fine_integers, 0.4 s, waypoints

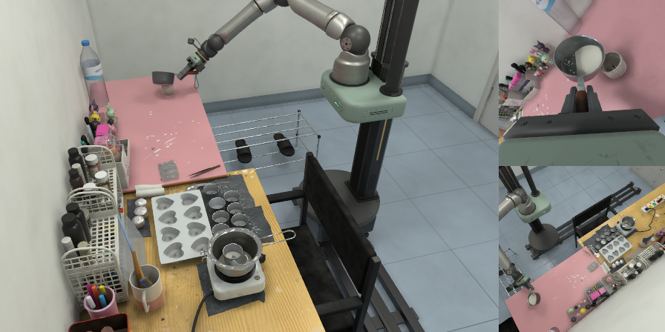R 702 -339 109, 80 15 -58, -28 -76 -58, 19. Base. Camera 858 1484 1011, -20 -76 -62, -97 25 0
70238,-33871,10894,-23510,7425,-11111,1858,0,0,0

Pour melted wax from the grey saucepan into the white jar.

70143,-34051,10739,-22385,7597,-11026,0,9,18,0
